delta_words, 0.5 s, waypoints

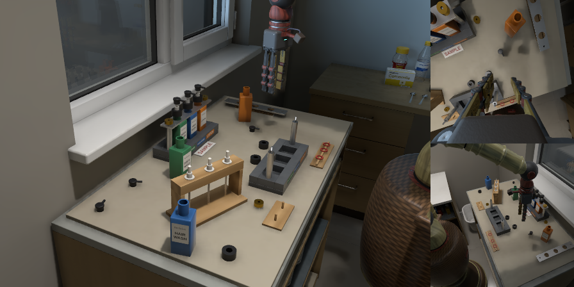R 207 449 1275, 1 100 -1, 72 0 70, 44. Base. Camera 655, 2 47 88, 100 -3 0

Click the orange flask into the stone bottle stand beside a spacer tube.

R left 79 down 10 away 143 tipleft 1 B500500500
